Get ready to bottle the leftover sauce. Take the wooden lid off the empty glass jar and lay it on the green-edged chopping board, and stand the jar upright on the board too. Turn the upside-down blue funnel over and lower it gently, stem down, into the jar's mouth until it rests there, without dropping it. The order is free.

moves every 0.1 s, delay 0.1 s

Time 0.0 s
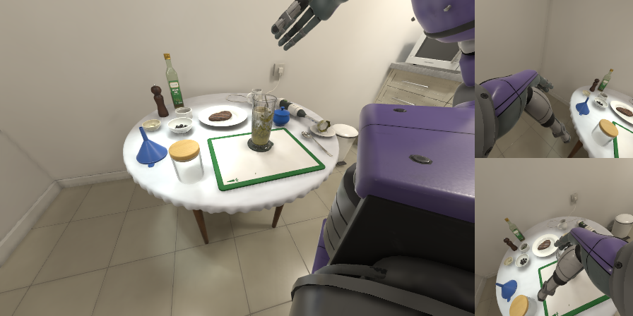C539 R523504356428568511528514595096t515488623i521606624m504606625r487607622e599522306 L427514261521568571591513460096t515512623i521394624m504394625r487393622e405533169

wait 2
Ri501500500r500489501
Ri502500500m501500500r500458494
Rm502500500r502437467
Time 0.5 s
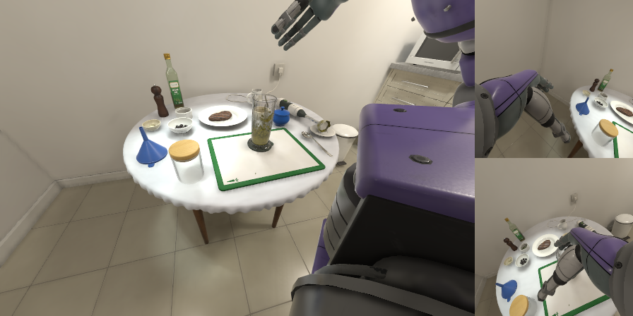C539 R523504356428568511528514595096t515488623i521606624m504606625r487604622e599522306 L427514261521568571591513460096t515512623i521394624m504394625r487393622e405533169

Rm502500500r503451448
Ri501500500r502480459
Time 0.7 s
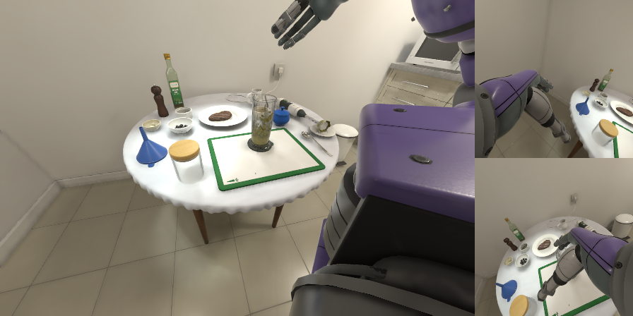C539 R523504356428568511528514595096t515488623i523605624m505606625r488560612e599522306 L427514261521568571591513460096t515512623i521394624m504394625r487393622e405533169

Rr501497481
Rr500499493
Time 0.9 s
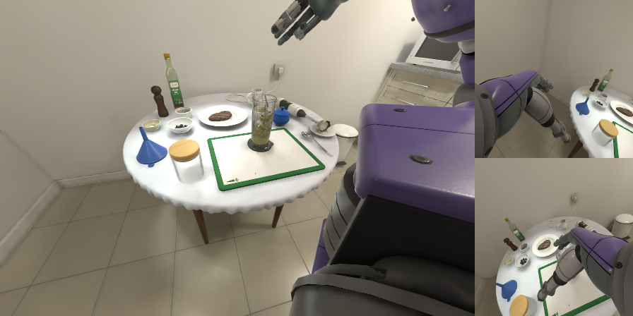C539 R523504356428568511528514595096t515488623i523605624m506606625r490540574e599522306 L427514261521568571591513460096t515512623i521394624m504394625r487393622e405533169

Rr500500495
R496504500500498499500 L501504505500501499500
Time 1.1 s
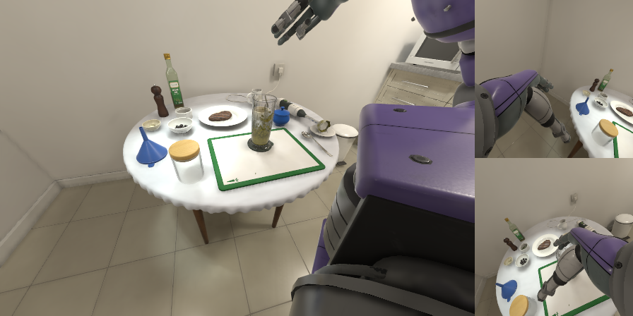C539 R523504356428568511528514595096t515488623i524605624m506606625r490539570e599522306 L427514261521568571591513460096t515512623i521394624m504394625r487393622e405533169

R489510499501496498500 L502511512501503499500
R480518498502493497500 L504521523501505498500
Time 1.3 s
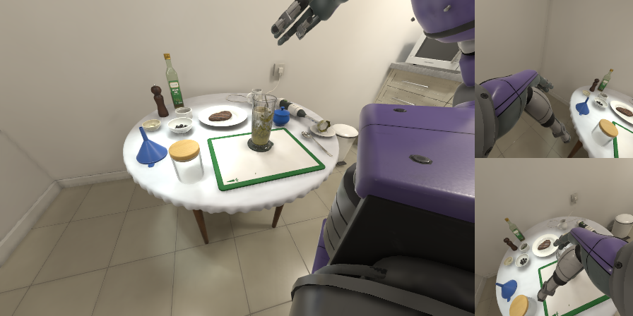C539 R523504356428568511528514595096t515488623i524605624m506606625r490540567e599522306 L427515262522568570591513460096t515512623i521394624m504394625r487393622e405533170

R472524497503490496500 L506528531502506497500
R466530497503487495500 L507535538502507496500
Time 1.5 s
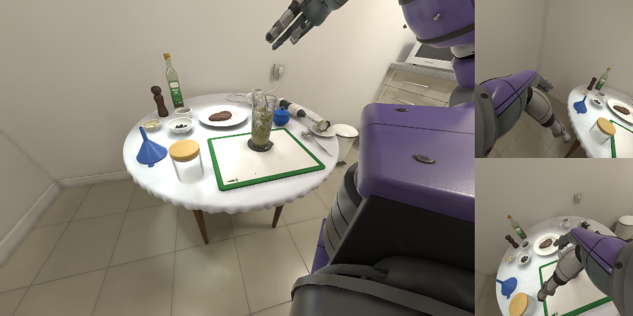C539 R519508356429570509524512596096t515488623i524605624m506606625r490540567e599523307 L428518266525567570589512457096t515512623i521394624m504394625r487393622e405536172

R463533497503485494500 L508537541502508495500
R461535497503485493500 L508539542502509495500
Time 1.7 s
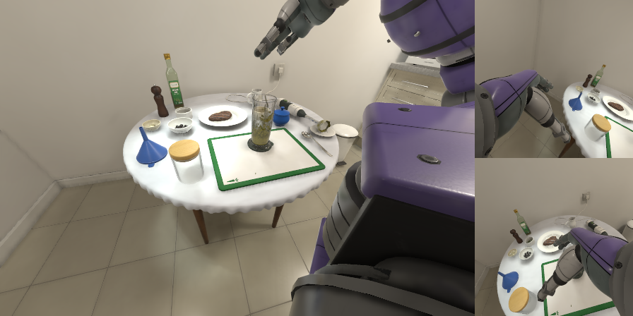C539 R513514355431572504516509598096t515488623i524605624m506606625r490540566e598524308 L429525274530565570588510453096t515512623i521394624m504394625r487393622e404542177

R460535497503485493500 L508539542503509495500
R461535496503485494500 L507538542503508496500e507529520
